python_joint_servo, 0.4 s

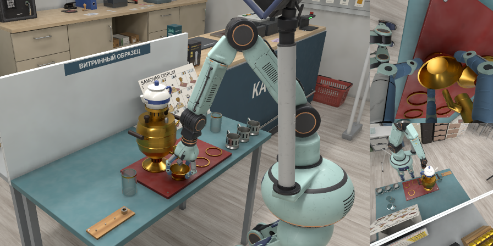R joints -40 26 128 -49 17 94, 307 241 37, 17 -2 -99, 97 -15 17, 73, tips 0 -27 146, 46 26 146, -48 27 147. Torso joints 239. Base. Camera -483 1224 879, 56 -70 -44, -77 -64 3
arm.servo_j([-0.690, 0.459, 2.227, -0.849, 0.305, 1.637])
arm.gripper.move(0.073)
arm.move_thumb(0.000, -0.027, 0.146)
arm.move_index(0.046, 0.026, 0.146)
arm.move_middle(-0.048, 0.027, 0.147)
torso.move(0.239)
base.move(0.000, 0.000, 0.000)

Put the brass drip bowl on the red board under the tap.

arm.servo_j([-0.689, 0.470, 2.227, -0.876, 0.298, 1.665])
arm.gripper.move(0.076)
arm.move_thumb(0.000, -0.028, 0.146)
arm.move_index(0.048, 0.028, 0.146)
arm.move_middle(-0.050, 0.028, 0.147)
